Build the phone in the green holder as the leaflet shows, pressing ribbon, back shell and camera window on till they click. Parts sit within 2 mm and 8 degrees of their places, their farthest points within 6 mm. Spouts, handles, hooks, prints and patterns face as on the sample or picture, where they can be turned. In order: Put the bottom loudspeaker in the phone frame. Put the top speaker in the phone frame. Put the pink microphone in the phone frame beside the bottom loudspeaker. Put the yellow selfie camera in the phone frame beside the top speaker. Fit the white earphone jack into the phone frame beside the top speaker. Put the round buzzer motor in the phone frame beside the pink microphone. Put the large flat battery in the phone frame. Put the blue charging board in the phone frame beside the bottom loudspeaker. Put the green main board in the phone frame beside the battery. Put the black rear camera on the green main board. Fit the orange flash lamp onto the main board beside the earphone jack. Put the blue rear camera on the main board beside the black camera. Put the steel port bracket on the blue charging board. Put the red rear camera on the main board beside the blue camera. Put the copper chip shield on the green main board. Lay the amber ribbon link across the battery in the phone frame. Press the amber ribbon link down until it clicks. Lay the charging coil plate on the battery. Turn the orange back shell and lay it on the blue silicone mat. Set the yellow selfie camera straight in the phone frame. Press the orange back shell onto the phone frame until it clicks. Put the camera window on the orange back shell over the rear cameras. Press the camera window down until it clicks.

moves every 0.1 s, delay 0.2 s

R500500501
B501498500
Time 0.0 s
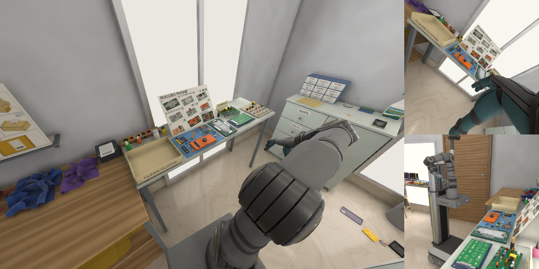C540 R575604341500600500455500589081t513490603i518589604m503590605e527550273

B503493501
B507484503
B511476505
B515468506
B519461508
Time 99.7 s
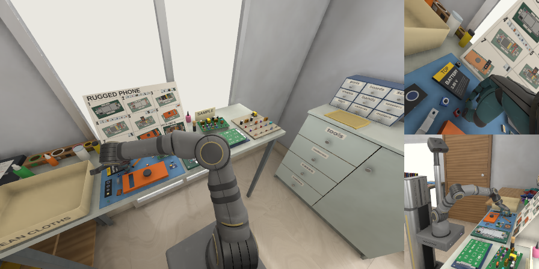C539 R420624343500600500460500592000t515530591i515548593m506536562e510566312

Rt500501498m500500497
Rt500503498i500497499
Rm500500498
hold
hold
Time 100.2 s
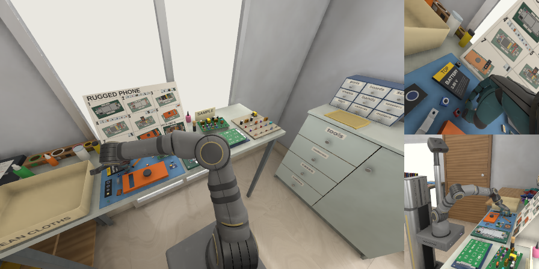C539 R420625343500600500460500592000t514529591i516547592m506536560e510566312

R501497501t501503499m500501498
R503494503
R511488509
R522484516
R535482525e530491496
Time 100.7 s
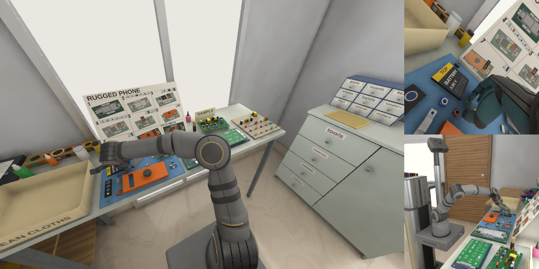C539 R420623343500600500460500592000t515529591i515547592m506537557e511565312

R545484533e538492496
R552487539e541494496
R555490542e542496496
R556493542500499499500e541499497
R557495542e540503498
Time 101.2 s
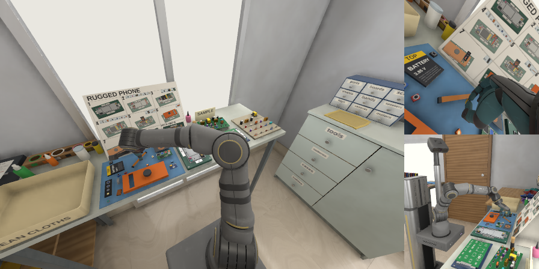C539 R434618354500600500460500592000t515529591i515547592m506537557e521563311

R557497542e538506500
R557499542e536509501
R556501542e534511502
R555503541e532513503
R549505537500500500500
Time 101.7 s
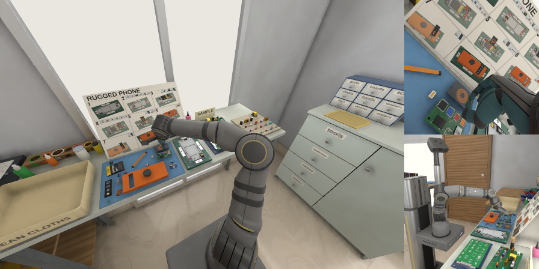C539 R458616372500600500459500591000t515529591i515547592m506537557e539565310

R542507531
R529507522
R518507514
R509505507
hold
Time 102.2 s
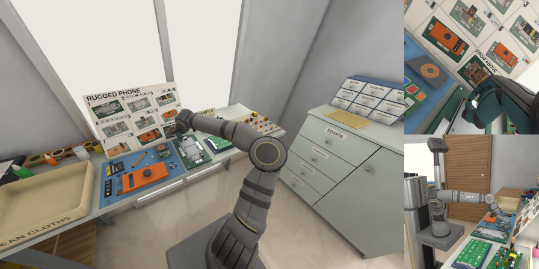C539 R473618383500600500459500591000t515529591i515547592m506537557e547568311

hold
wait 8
R499500500
hold
hold
hold
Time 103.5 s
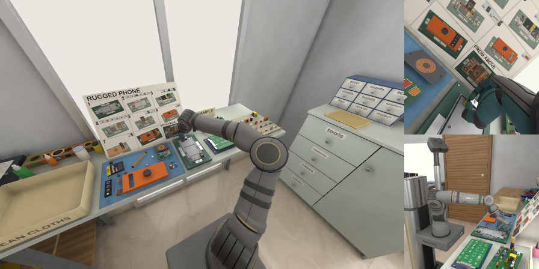C539 R474619384500600500459500591000t515529591i515547592m506537557e548569312

hold
R500502500500499500500
R500503500500498500500
R500505500
R500504501
R500503501500499500500
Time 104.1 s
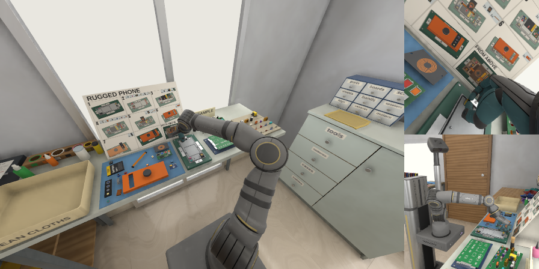C539 R474620384500600500458500591000t515529591i515547592m506537557e548569312

hold
hold
hold
Ri500498499
Rt500501500i500499500
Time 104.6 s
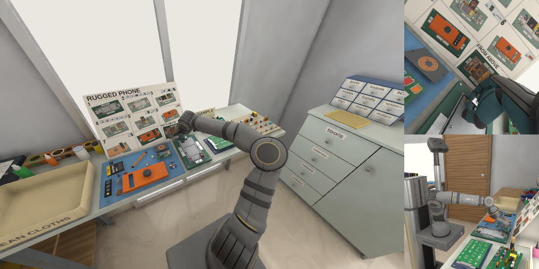C539 R474621384500600500457500590000t515529591i515546592m506537557e548570312

Rt500499500i500501500
Rt500498500i500502500
Rt500497500i500503500
Rt500497500i499506500m500500502
Rt500499500m500499504
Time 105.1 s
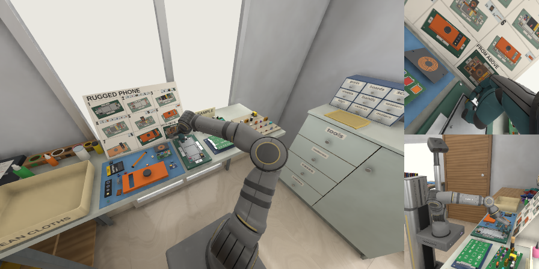C539 R474621384500600500457500590002t515528591i515548592m506537557e548570312

Ri499503499
Rm500500503
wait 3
R500496500t500498500i500501500
R499493499m500500501
R495491496
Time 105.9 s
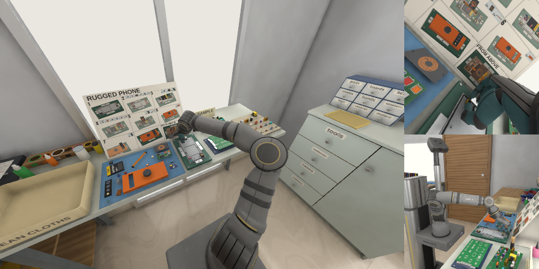C539 R474621384500600500457500590006t515527591i515553592m506537562e548570312

R489491491500499500500
R477493481500498500500e492495499
R466495472500497500500
R457497464500497500500
R453498461500497500500
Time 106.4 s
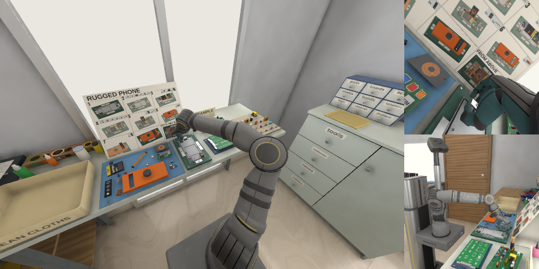C539 R470618381500600500456500590008t514525591i515554592m506537562e546568311

R450500459499496501500
R450502459499496501500e474492500
R455505462499496501500e475495501
R462507468500496500500e478497502
R472508477
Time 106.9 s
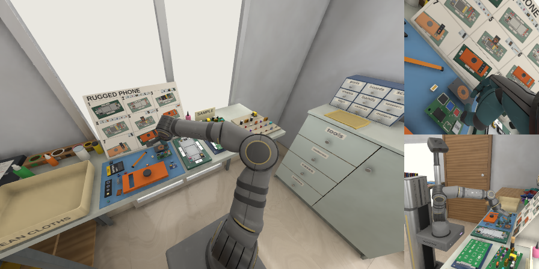C539 R454618367500600500452500588008t514525591i515554592m506537562e538564310

R482507485500497500500
R491505493
hold
hold
hold
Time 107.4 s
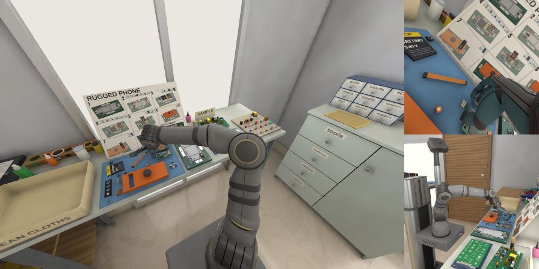C539 R443620358500600500448500586008t514525591i515554592m506537562e532563311

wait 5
R501505501500498500500
R501510501500497500500
R501512501
R501510501
hold
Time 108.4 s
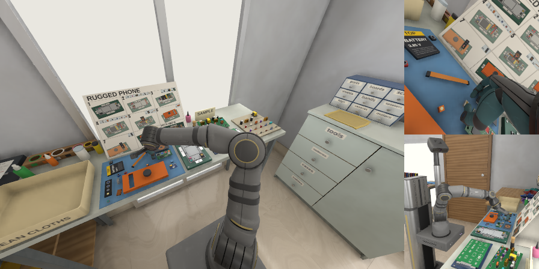C539 R442622358500600500446500584008t514525591i515554592m506537562e532564311

hold
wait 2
Rt500503500i500497500
Rt500505500i500495500
hold
Rt500504500i501495500
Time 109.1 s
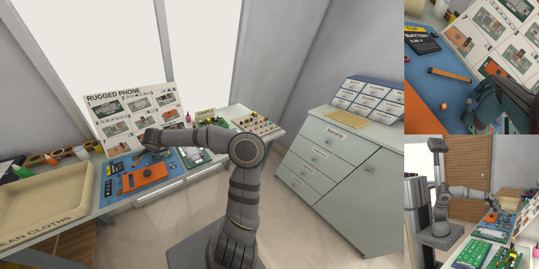C539 R443624358500600500446500584007t515525591i515553592m506537562e532564312

Rt500498500i500499500
Rt500500498i500497498m500500499
Rm500500497
Rt501502499i501497499
Rm500500497
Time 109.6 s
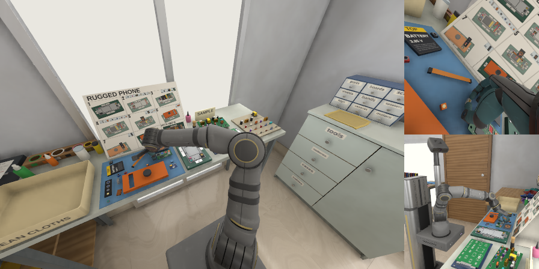C539 R442624358500600500446500584003t514527591i515549592m506537562e532564312

Rm500500498
Rt500503499i500498499m500500498
hold
hold
R500497500
R502493502500501500500
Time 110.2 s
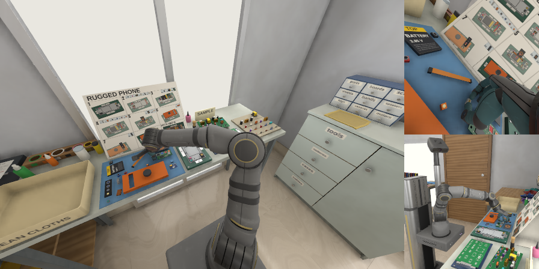C539 R442624358500600500446500584003t515527591i515548592m506537558e532564312

R508485506500502500500
R517478513500504500500
R530475522500504500500e520501496
R540476530500505500500e526504497
R549481536500505500500
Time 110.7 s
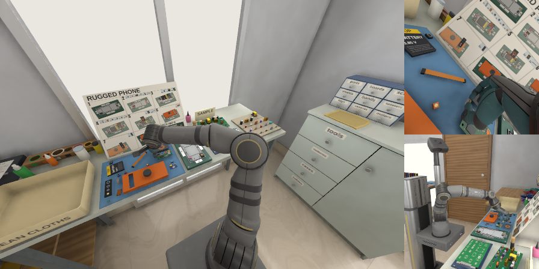C539 R445620360500600500448500585003t515527591i515548592m506537558e533563311

R553487539500505500500
R554492540500505500500
R554497540500504500500e527512501
R554501541500505500500e525514503
R553506540500505500500
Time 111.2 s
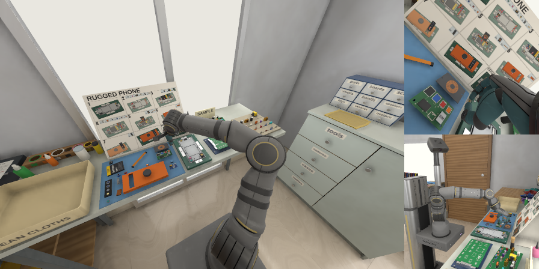C539 R464614374500600500453500588003t515527591i515548592m506537558e544565310

R548511535500505500500
R539514529500504500500
R526514519500504499500
R515512511
R507508505500502499500
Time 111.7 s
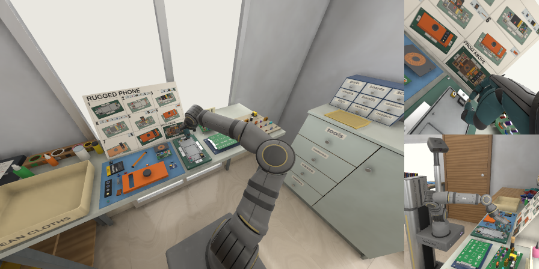C539 R482617388499600500459500591003t515527591i515548592m506537558e552571311

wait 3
R499500500
hold
hold
R500500500
hold
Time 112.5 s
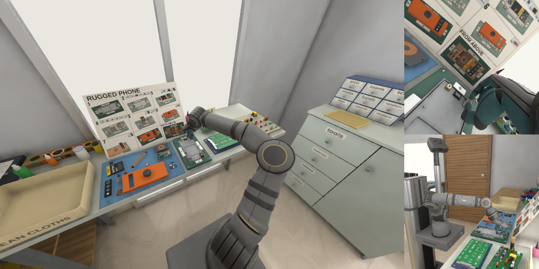C539 R485619390500600500461500592003t515527591i515548592m506537558e553571311

hold
R500502500
R499503500
R499505500
R500504500
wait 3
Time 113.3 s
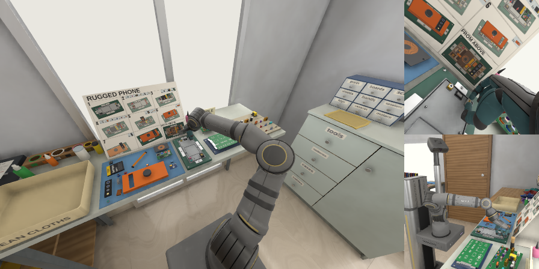C539 R485621390500600500461500592003t515527591i515548592m506537558e553571311

Rt500502499
Rt500501500i500499500
Rt500499500i500501500
Rt500498500
Rt500497500i500503500
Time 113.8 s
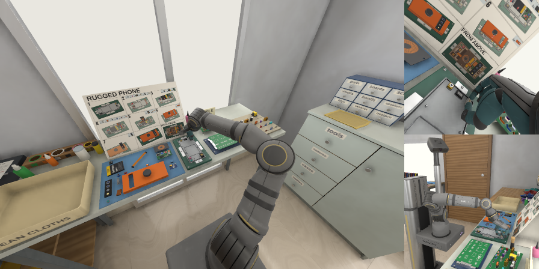C539 R485621390500600500461500592003t515527591i515549592m506537558e553571311

Rt500498500
Rt500499500i499503500m500500501
Rt500501500m500500503
Ri500501500m500500504
hold
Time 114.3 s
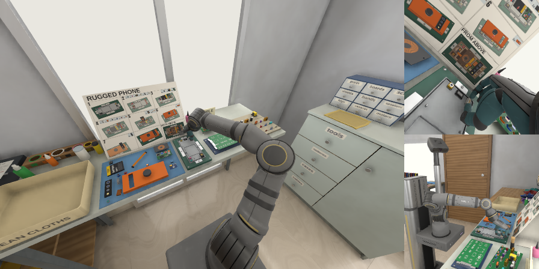C539 R485621390500600500461500592007t514525590i515552592m506537558e553571311

hold
hold
Rm499500501
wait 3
Rt500504500i500495500
hold
Rt500504500i500495500
Rt500498500i500498500
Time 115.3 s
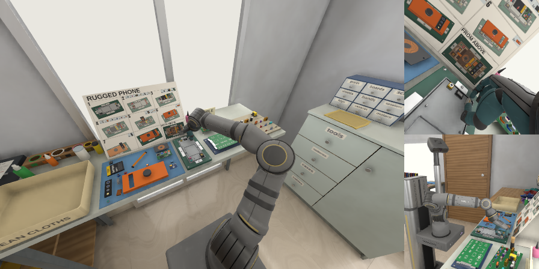C539 R485621390500600500461500592004t514527590i515551592m505537562e553571311

Rt501501499i501497498m500500499
Rm500500497
Rt501503499
Rt500503499i500497499m500500497
hold
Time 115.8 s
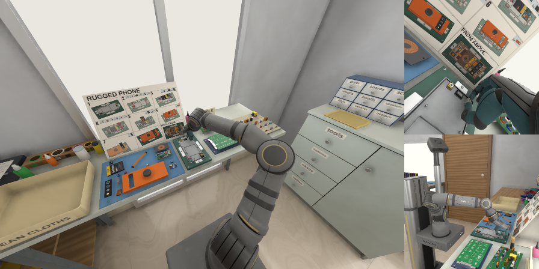C539 R485621390500600500461500592003t515527591i516549592m505537561e553571311

Rm500500498
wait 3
R501501501
hold
hold
R501501501
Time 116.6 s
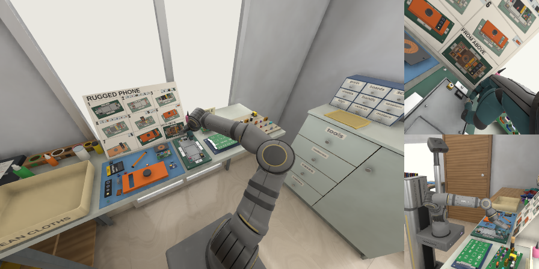C539 R485621390500600500461500592003t515527591i515549592m505537557e553571311

hold
hold
Rt500501499i500499499
Rt500500501i500500501
Rt500499500i500501500
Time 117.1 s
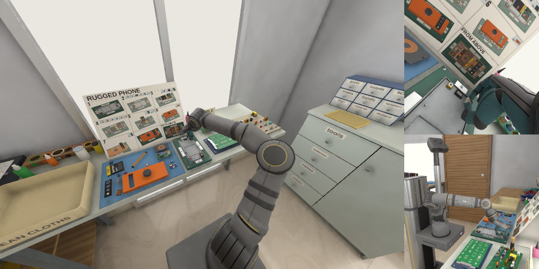C539 R485621390500600500461500592003t515527591i515548592m505537557e553572311

Rt500498500i500502500
Rt500497500i500503500
hold
Rt500499500i499503500m500500502
Rt500501500m500500503
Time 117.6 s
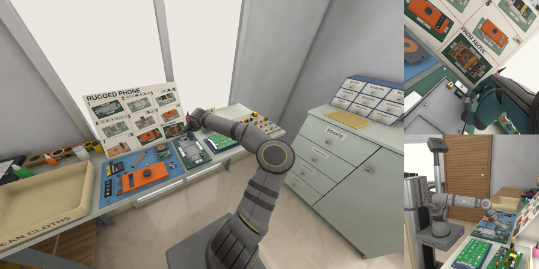C539 R485621390500600500461500592005t514526591i515550592m505537557e553572311

Rm500500504
hold
hold
Rm500500501
Rm500500501
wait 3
Rt500504500i501495500
hold
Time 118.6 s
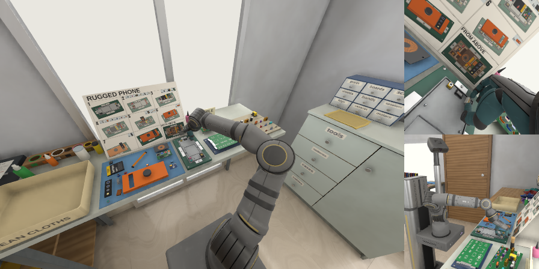C539 R485621390500600500461500592006t514526591i515553592m505536562e553572311

Rt500504500i501494500
Rt500498500i500494500
Rt500500499i500498499
Ri500498498m500500498
Rt501504498i501497498
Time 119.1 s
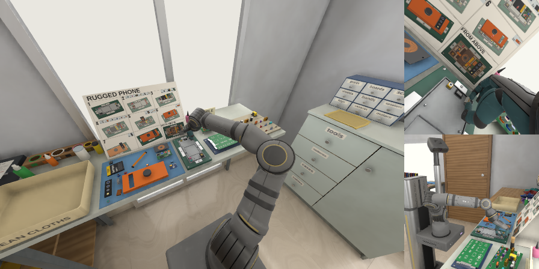C539 R485621390500600500461500592003t514527591i515548593m505536562e553572311

Rm500500497
hold
Rt501503499i500497499m500500498
Rm500500498
hold
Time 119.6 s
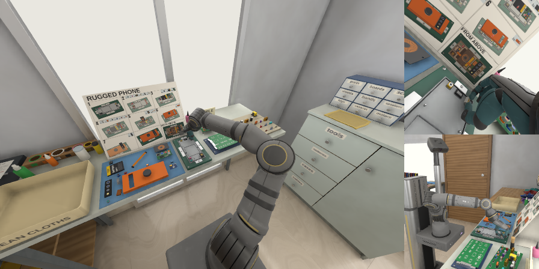C539 R485621390500600500461500592003t514527590i516548592m505536559e553572311

hold
R500499500
R500497500
R500496500
R500495500
R501496501501498501500
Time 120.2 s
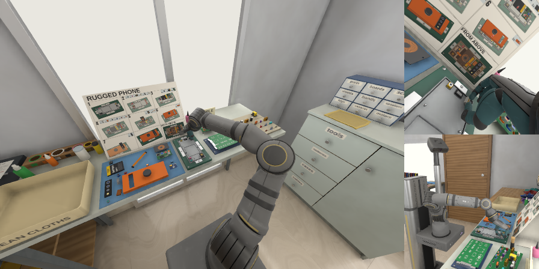C539 R485621390500600500461500592002t515527591i515548592m505536557e553572311

R502497502501496501500
hold
R501500501500497500500
hold
R500500500
